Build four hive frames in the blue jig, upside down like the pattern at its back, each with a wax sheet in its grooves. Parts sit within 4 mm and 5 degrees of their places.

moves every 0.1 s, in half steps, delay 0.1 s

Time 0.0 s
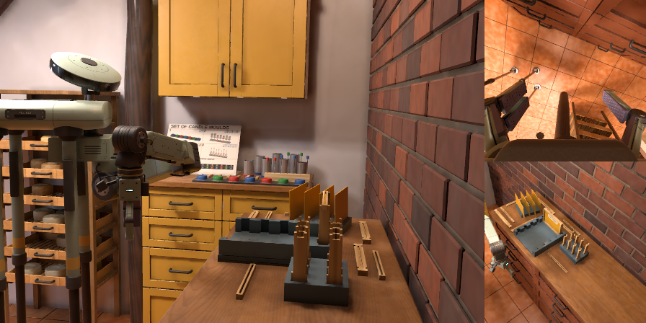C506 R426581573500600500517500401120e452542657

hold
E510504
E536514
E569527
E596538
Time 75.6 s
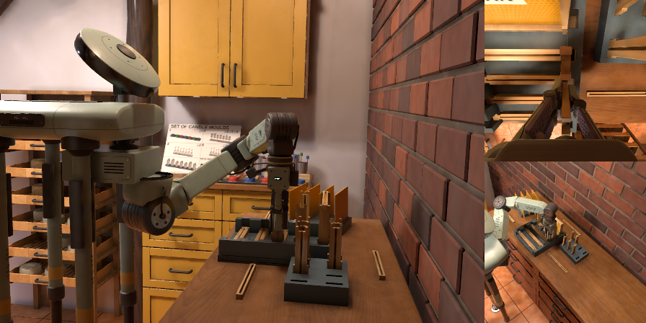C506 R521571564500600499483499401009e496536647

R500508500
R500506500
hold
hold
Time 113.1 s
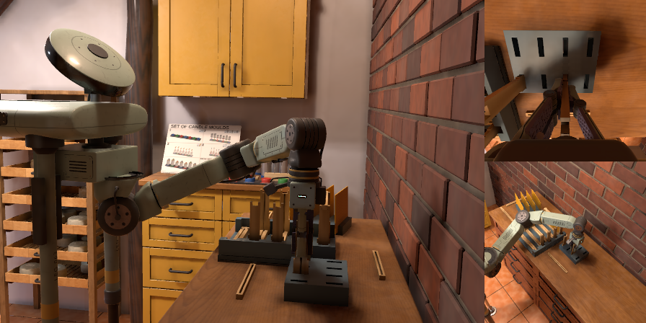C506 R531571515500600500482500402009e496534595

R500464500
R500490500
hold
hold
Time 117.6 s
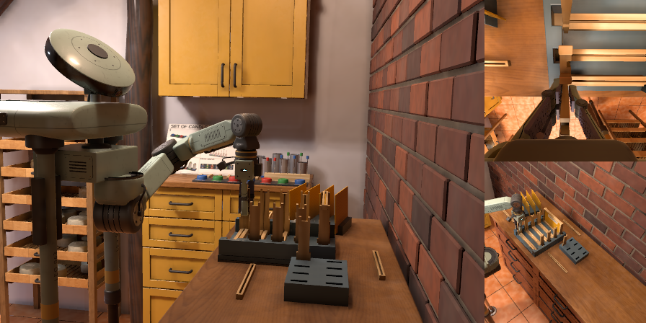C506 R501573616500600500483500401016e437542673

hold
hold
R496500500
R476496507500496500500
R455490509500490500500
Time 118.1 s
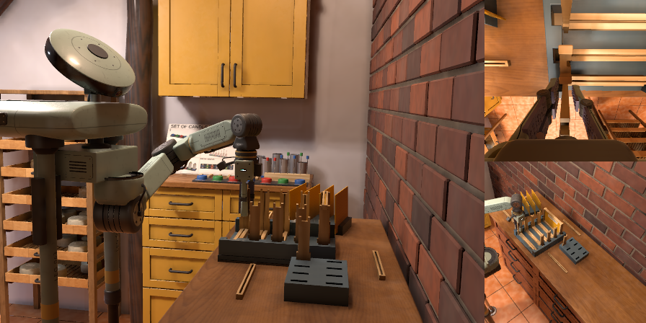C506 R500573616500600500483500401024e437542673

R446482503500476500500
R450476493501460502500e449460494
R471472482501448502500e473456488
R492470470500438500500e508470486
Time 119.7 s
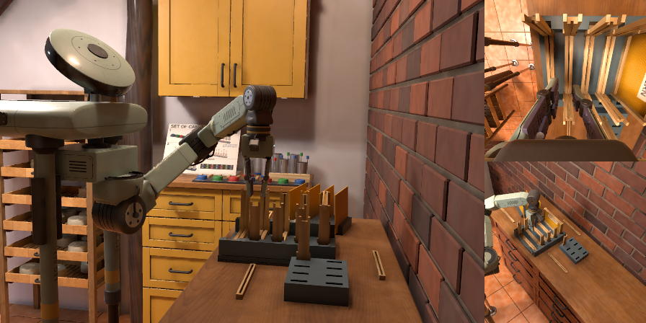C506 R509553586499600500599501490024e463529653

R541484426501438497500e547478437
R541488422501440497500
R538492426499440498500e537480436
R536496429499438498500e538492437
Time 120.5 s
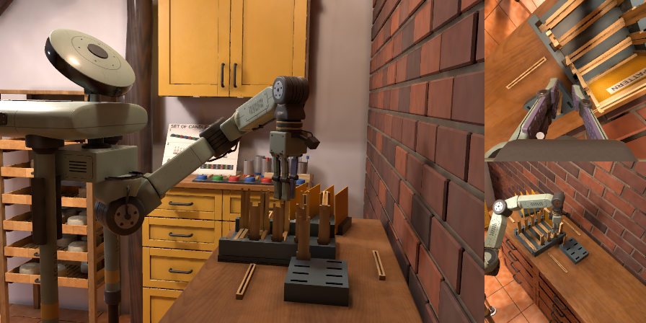C506 R526549554499600500566501575024e482522624

R530510447501442497500e528510448
R528514452499448498500
R521516463499462498500
R513514474499476498500
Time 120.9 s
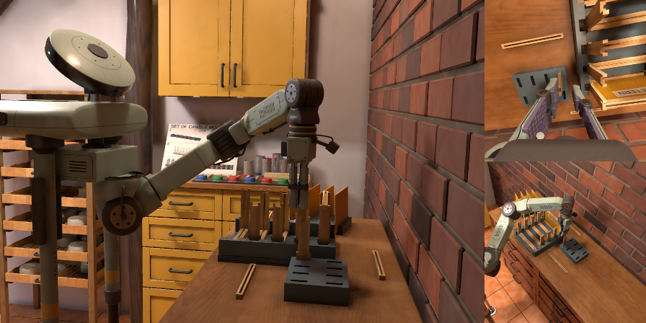C506 R533551542499600500528500596024e487523612

R507508487499488498500
hold
hold
R500520500
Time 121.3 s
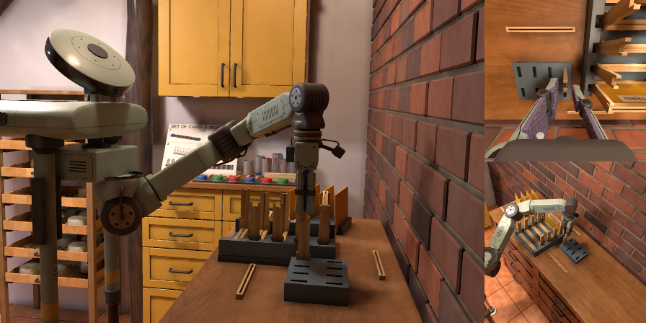C506 R535553539500600500517500599024e488523609

R500542500
R501560502
R501570502
R500568500
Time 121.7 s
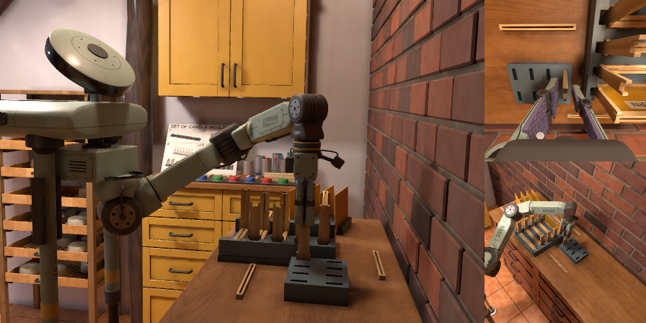C506 R535561539500600500517500599024e489526612

R500560500
R500540500
R500524500
R500510500
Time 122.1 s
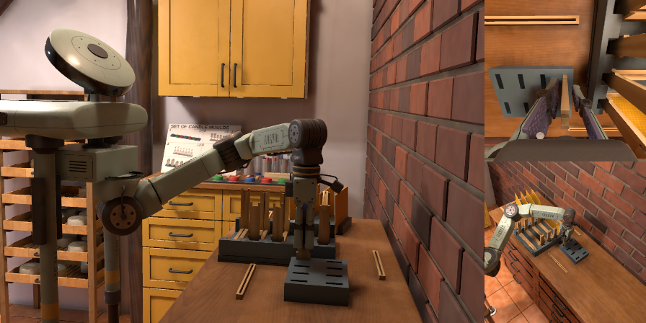C506 R535574539500600500517500598024e491531616

hold
R500500500
R500500500500500500476
hold
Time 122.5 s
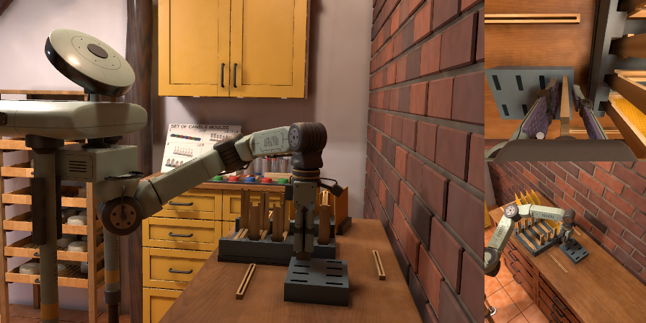C506 R535576539500600500517500599024e491532616

hold
hold
hold
hold
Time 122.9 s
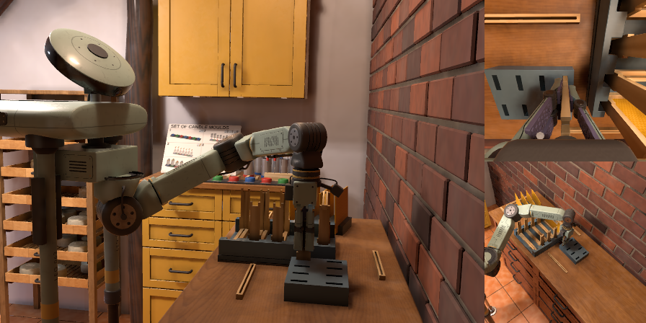C506 R535576539500600500517500599009e491532616

R500496500
R500478500
R500458500
R500446500
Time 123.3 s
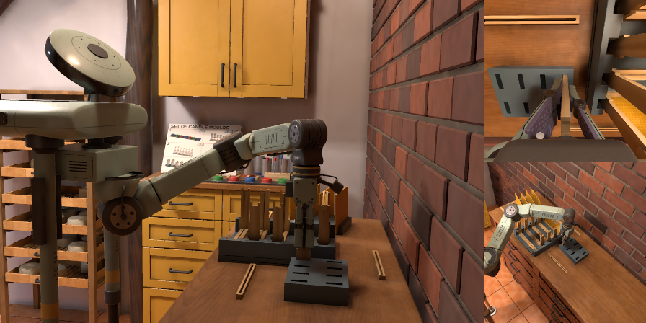C506 R535572539500600500517500599009e491531616

R500446500
R500464500
R500488500
hold
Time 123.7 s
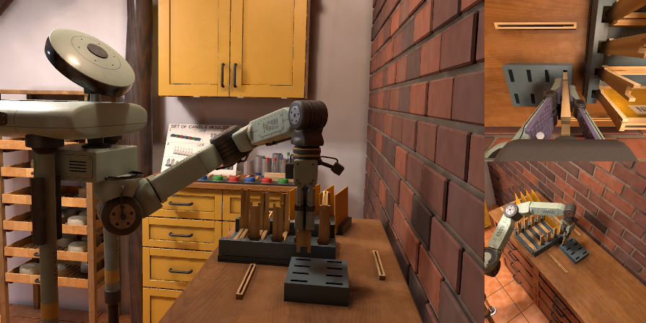C506 R535563539500600500517500598009e489527613

hold
R479494507
R452488518e492506534
R425482530e488512553
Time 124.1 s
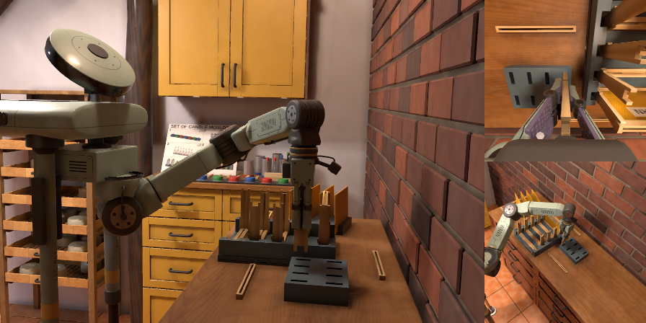C506 R532562540501600500517500599009e489526614

R406480541e474502565
R394478548
R392478554
R400482568
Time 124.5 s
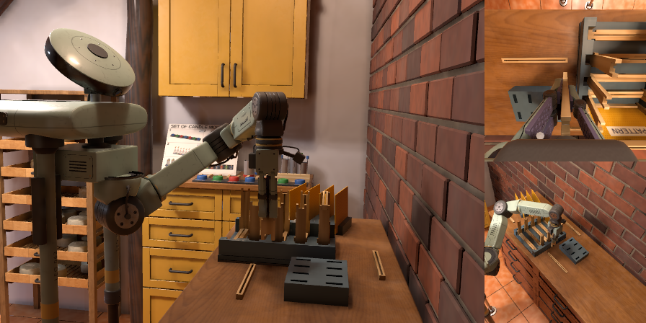C506 R511558549502600500517500599009e483526628

R417488581
R442504592
R463520590e448528575
R480540559e461524554
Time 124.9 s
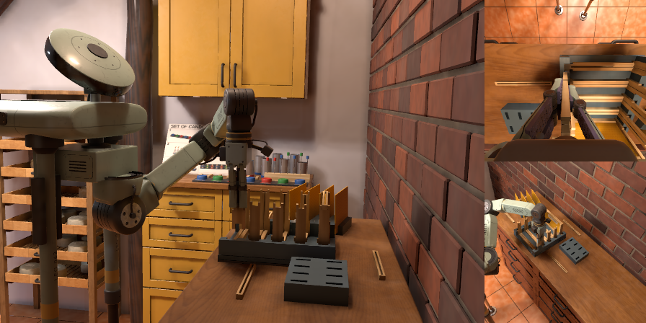C506 R495557567501600499517500599009e471527645

R489550522502500503500
R494548497
R497534486
R499518489
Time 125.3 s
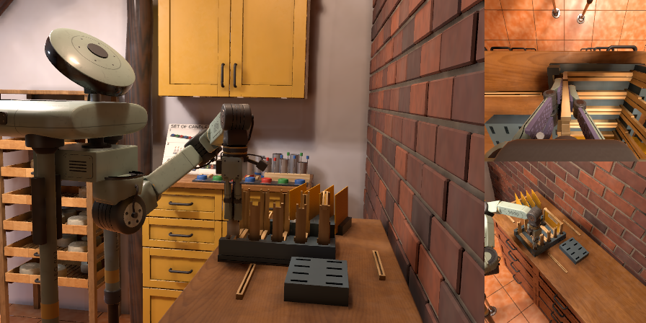C506 R493567571500600500517500599009e466532653

hold
hold
hold
R499500498
R498502497500498500500
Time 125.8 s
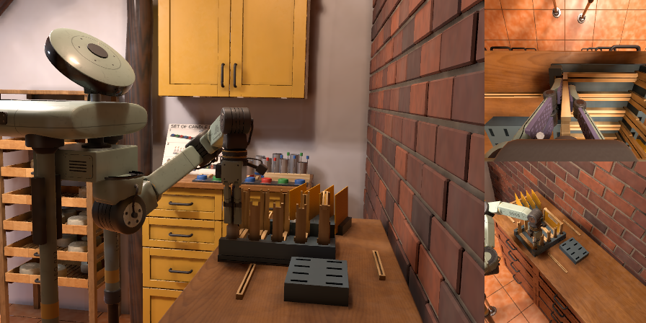C506 R493568570500600500517500599009e467533653

R500504496
R501508497
R499510498
R498510501
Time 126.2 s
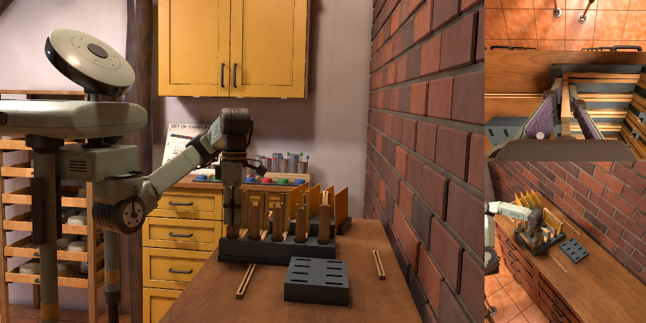C506 R493569569500600500516500599009e467532652

R500510500
R500514500
R500500500500500500500
hold
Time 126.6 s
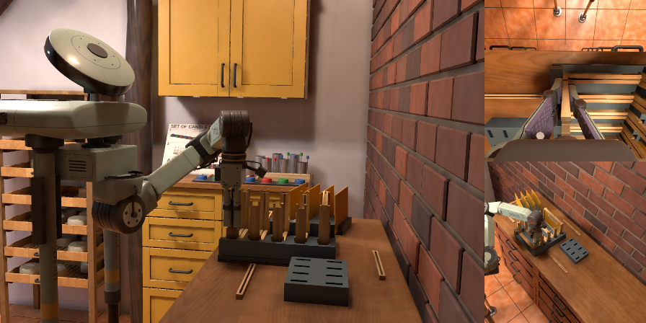C506 R493570569500600500516500599009e467533653

hold
R500500500
hold
hold
hold
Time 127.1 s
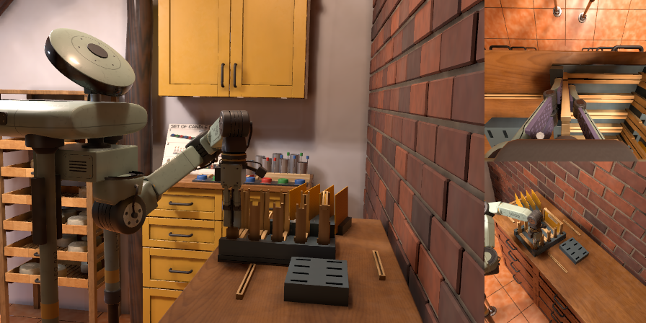C506 R493570569500600500516500599009e467533653

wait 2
R500504500
R500508500
R500510500
R500512500
R500512500
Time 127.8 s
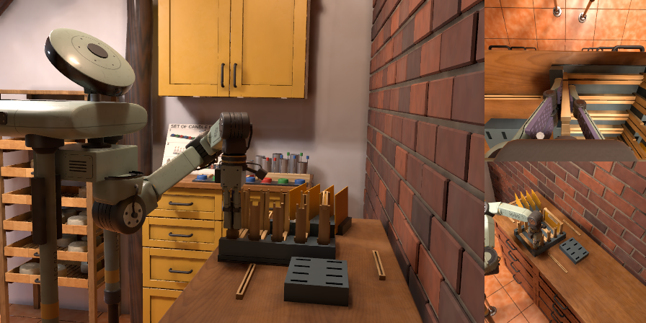C506 R493572569500600500516500599009e467533653

R502510499
hold
hold
R500500500
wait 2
